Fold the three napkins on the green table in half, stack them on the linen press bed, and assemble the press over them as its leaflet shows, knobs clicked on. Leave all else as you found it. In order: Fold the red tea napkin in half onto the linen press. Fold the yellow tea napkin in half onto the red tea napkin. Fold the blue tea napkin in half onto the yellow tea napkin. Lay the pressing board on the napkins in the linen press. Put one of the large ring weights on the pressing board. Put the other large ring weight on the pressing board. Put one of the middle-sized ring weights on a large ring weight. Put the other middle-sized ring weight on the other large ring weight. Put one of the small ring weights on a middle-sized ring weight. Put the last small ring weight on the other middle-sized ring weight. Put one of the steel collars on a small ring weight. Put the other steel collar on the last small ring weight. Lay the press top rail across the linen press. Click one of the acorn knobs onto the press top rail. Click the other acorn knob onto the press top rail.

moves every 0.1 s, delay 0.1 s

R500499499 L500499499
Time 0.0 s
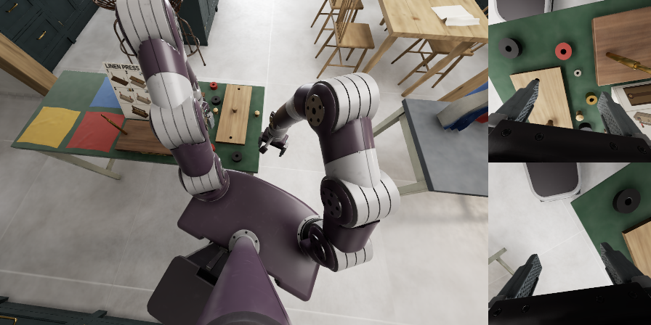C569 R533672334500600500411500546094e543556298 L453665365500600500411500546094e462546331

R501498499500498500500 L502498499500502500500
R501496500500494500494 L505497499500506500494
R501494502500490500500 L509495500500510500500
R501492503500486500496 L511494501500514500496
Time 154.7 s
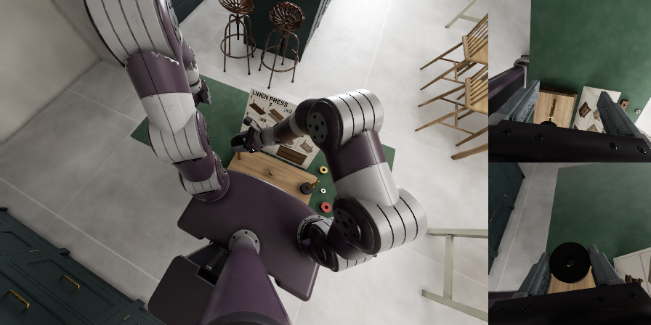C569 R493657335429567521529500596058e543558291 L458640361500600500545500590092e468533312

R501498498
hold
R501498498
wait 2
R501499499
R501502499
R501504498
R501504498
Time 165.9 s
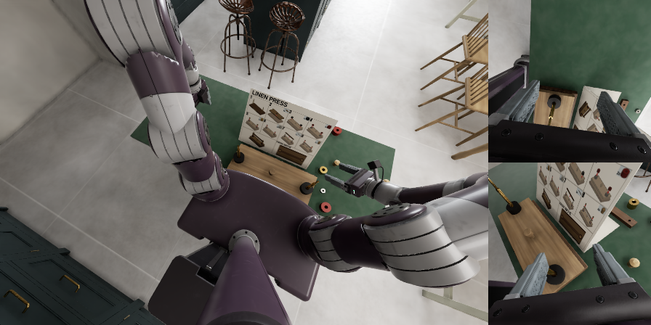C569 R595657301459566562583500555072e601553257 L458640361500600500545500590092e468534312

R521530468499510500500
R511537468499508499500
R504541469499507499500
R500541470499506499500
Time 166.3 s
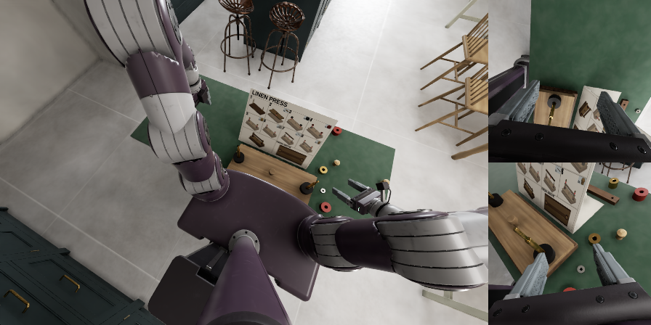C569 R604669288468566568591500543072e611563247 L458640361500600500545500590092e467534313

R499542471499506499500
R498541471499506499500
R498533477499505500500
R499523483499504500500
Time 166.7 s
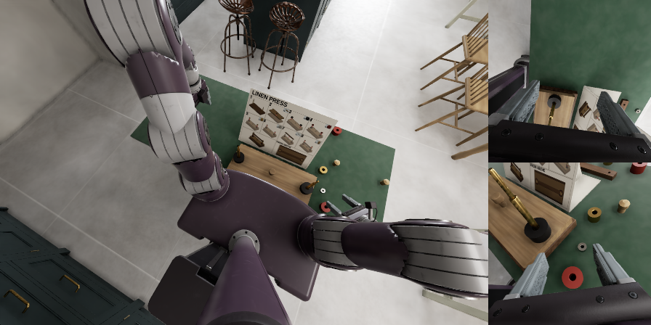C569 R604686276474566570594500535072e618579235 L458640361500600500545500590092e467534313

R499512491
hold
hold
hold
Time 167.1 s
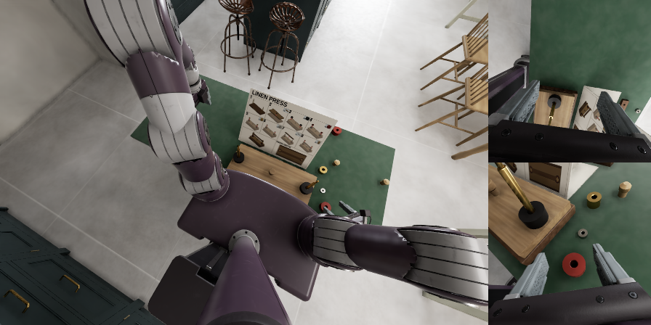C569 R604693272476567571595500531072e619586230 L458640361500600500545500590092e467534313

hold
hold
R499500500
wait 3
R499504501
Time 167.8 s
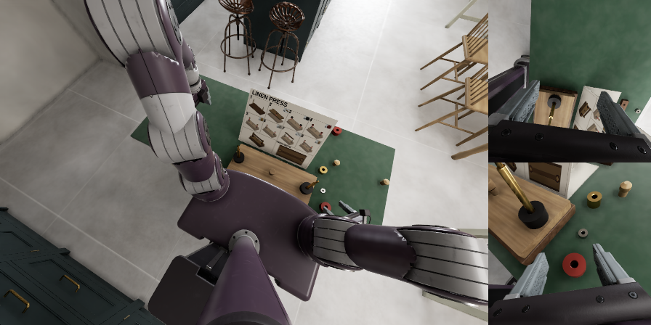C569 R604693272477567570595500531072e619586230 L458640361500600500545500590092e468534313

R499509502
R499514503
R499517503500500499497
R499519503
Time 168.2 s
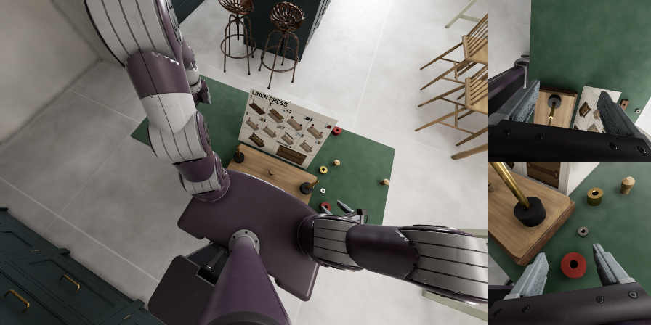C569 R604697273476567571595500532072e620589231 L458640361500600500545500590092e468534313

R499520503
R499520502
R498518502
R499514501
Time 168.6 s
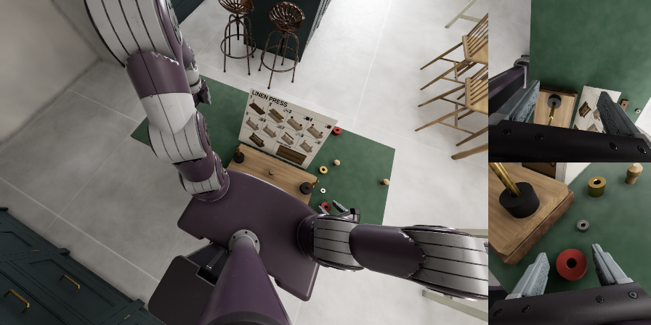C569 R603706274477567571595500532069e621598232 L458640361500600500545500590092e467534313

R499510501
R499505500
hold
hold
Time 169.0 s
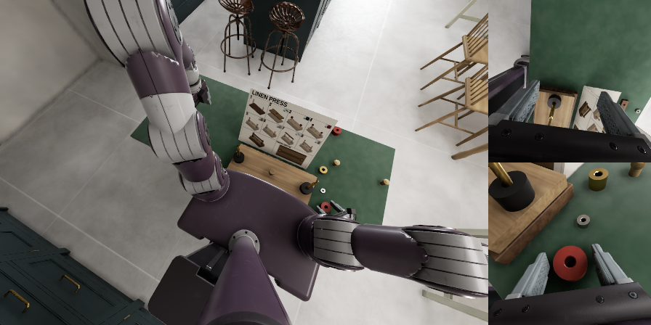C569 R603710274477567571595499532069e621603232 L458640361500600500545500590092e467534313

hold
R500499500500500500460
R500499500500500500460
R500499500500500500460
R499500499500500500490
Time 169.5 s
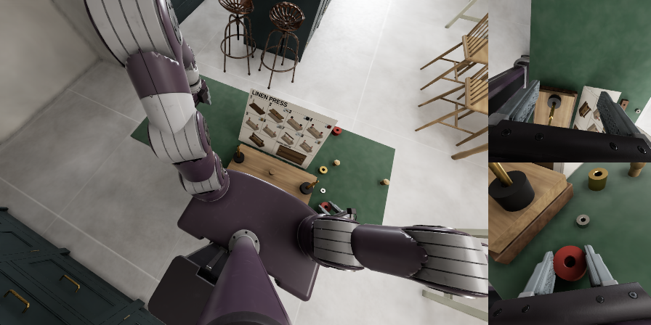C569 R603710274477567571595499532048e621602232 L458640361500600500545500590092e468534313

R499500499500500500490
R499500499500500500490
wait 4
R499490500
R499478500
R499465500
R498457501
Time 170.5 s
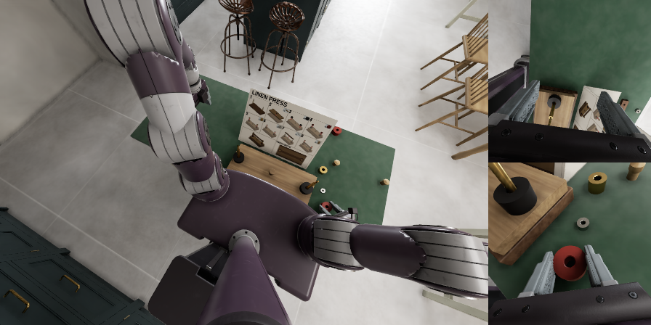C569 R603706274477567570595499531048e620598232 L458640361500600500545500590092e467534313

R496453503501498501500
R494453505501495501500
R492454506501493501500
R490455507501493501500
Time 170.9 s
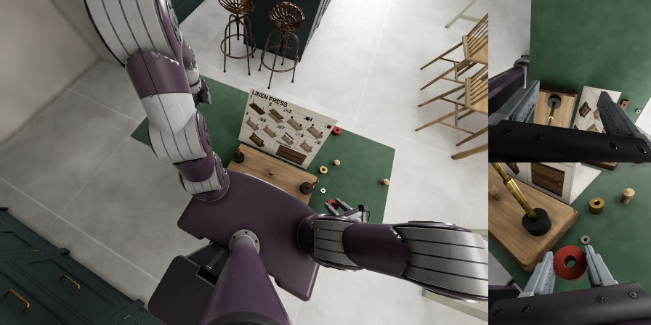C569 R602688275475568569594500534048e617580234 L458640361500600500545500590092e468534313

R489455508501492501500
R488455509501492500500
R487456510501492500500
R485459512501492501500
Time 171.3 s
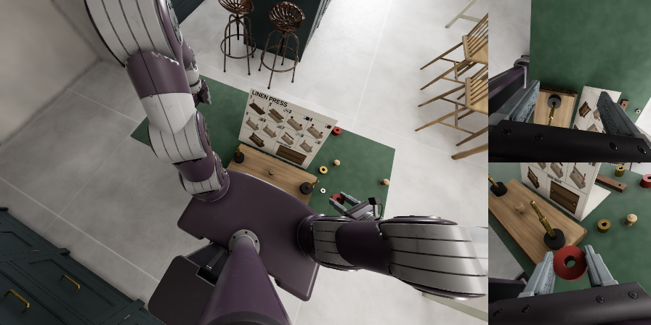C569 R597670278468568566590500543048e609562240 L458640361500600500545500590092e467534313

R479466516501491501500
R472475522501491501500
R468487526501491500500
R467495526501492500500
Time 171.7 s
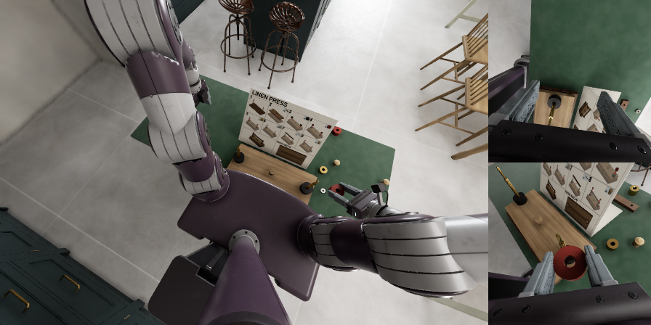C569 R589656286460568562584500554048e598550247 L458640361500600500545500590092e468534313

R472499521501494501500
R481500515501496501500
R491500507
R497499501500499500500
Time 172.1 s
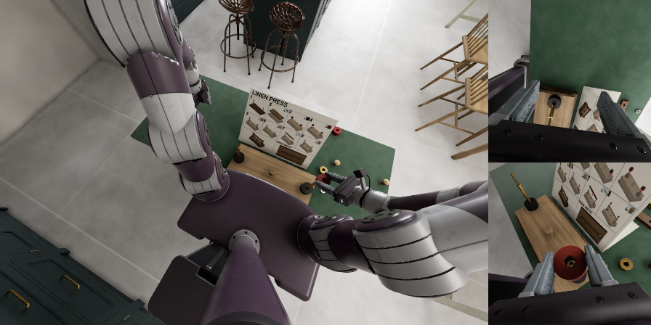C569 R578655295454567558579500561048e593549256 L458640361500600500545500590092e468534312

hold
hold
R500499500
R500501500
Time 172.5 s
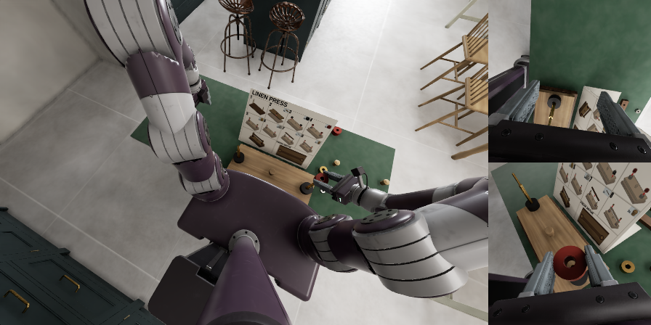C569 R577655295454567558578501562048e593549257 L458640361500600500545500590092e468534312

R500503499
R500505499
R500505499
R500505499
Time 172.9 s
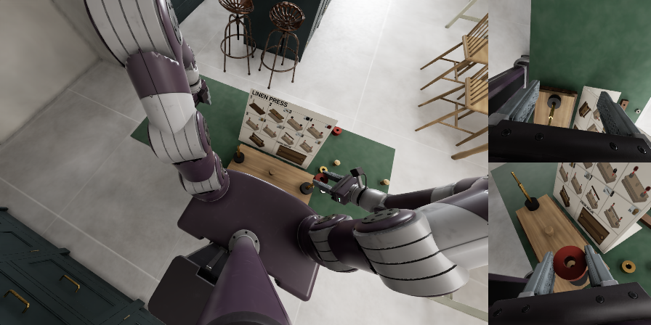C569 R577657295454567558578501562048e594550257 L458640361500600500545500590092e468534312

R500505499
R500505499
R500504499
R500504499
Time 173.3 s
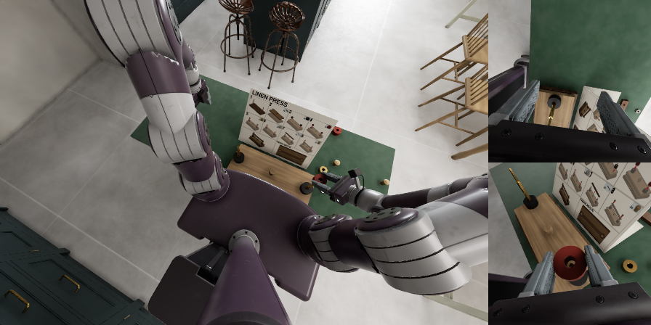C569 R577660295454567558578501562048e596553258 L458640361500600500545500590092e468534312

R499505499
R499505499
R500505499
R500504499
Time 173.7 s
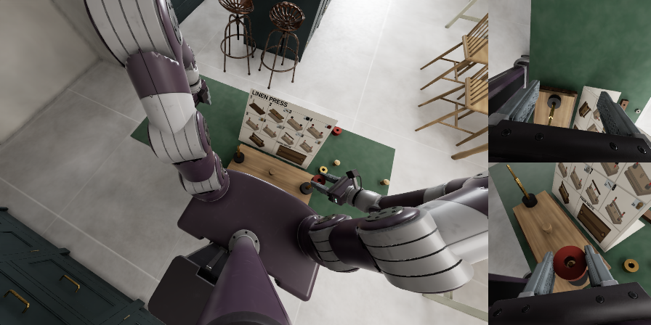C569 R577662295454567558578501562048e597555259 L458640361500600500545500590092e468534312

R500504499
R500505499
R500505499
R500505499
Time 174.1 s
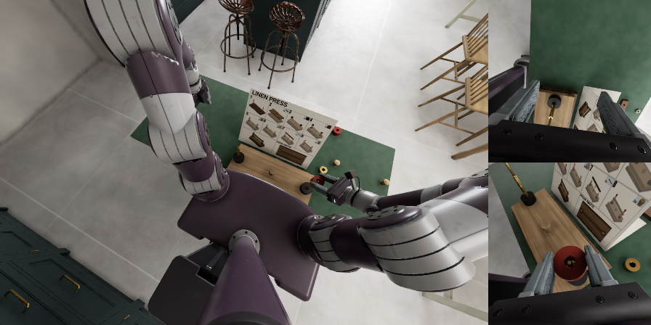C569 R577665295454567558578501562048e599557259 L458640361500600500545500590092e468534312

R500504499501500500500
R500504499
R499504499
R499505499
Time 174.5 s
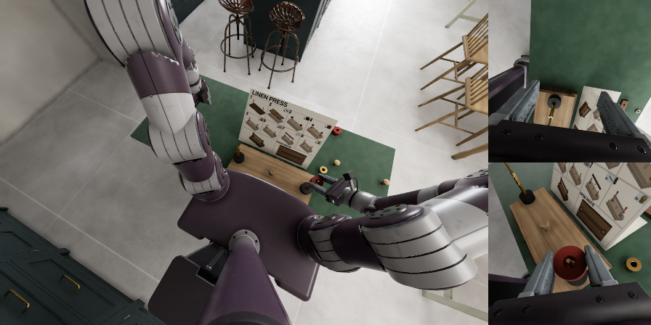C569 R577667295454567558578500562048e601560260 L458640361500600500545500590092e468534312

R500505499
R500505499
R500504499
R499504499
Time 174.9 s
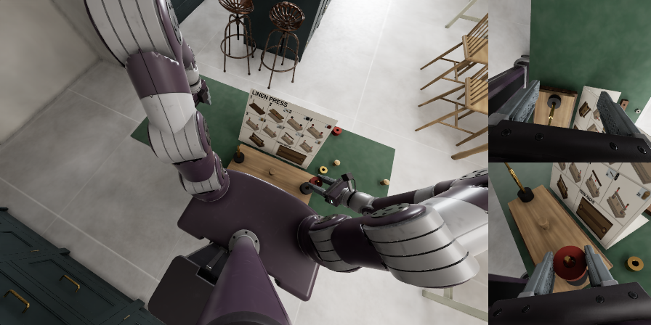C569 R577670295454567558578500562048e602562260 L458640361500600500545500590092e468534312

R500505499
R500505499
R500504499
R500504499
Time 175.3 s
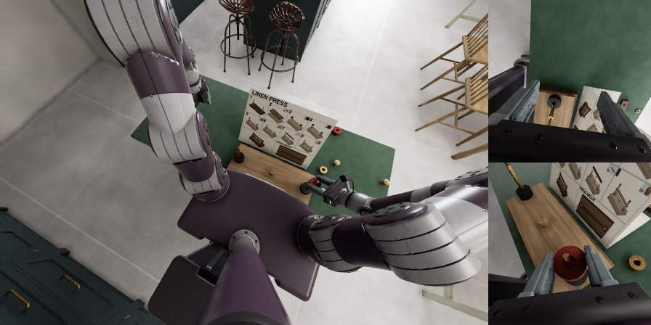C569 R577672295454567558578500562048e603565261 L458640361500600500545500590092e468534312

R500505499
R499505499
R499504499
R500504499
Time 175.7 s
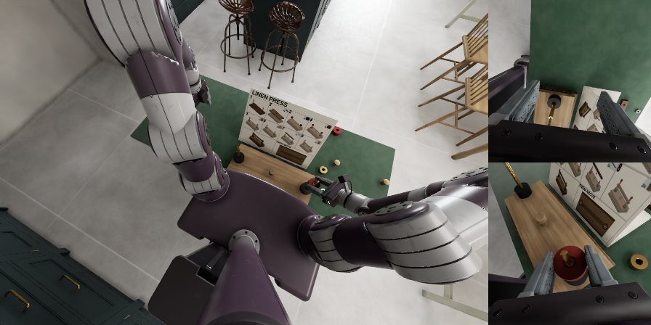C569 R577675295454567558578500562048e604567261 L458640361500600500545500590092e468534312

R500505499
R500505499
R500504499
R500504499
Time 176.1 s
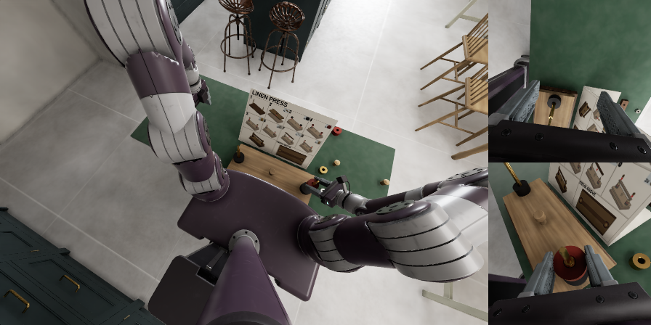C569 R577677295454567558578500562048e605570262 L458640361500600500545500590092e468534312

R499505499
R499505499
R500504499
R500504499
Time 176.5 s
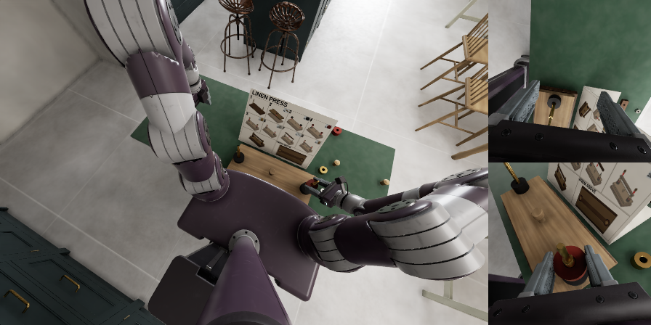C569 R577680295454567558578500562048e606572262 L458640361500600500545500590092e468534312

R500505499
R500505499
R500505499
R499505499
